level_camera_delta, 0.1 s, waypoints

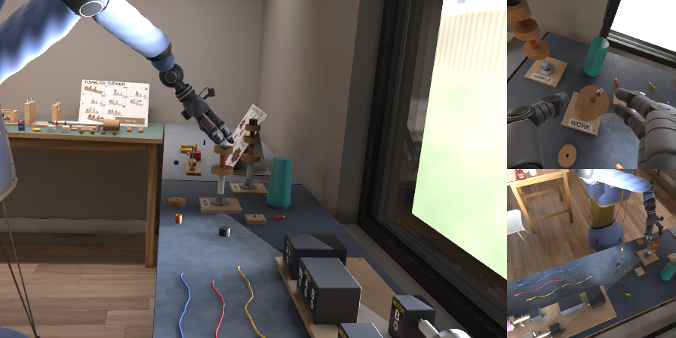R -87 298 1701, 62 77 15, 37 -12 -92, 79, tips 0 -51 176, 15 50 178, -15 51 178. Base. Camera 529, 2 22 97, 100 -7 0

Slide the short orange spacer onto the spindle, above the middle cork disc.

R474469494500499500501t500500500i500500499m500500500 B500500501
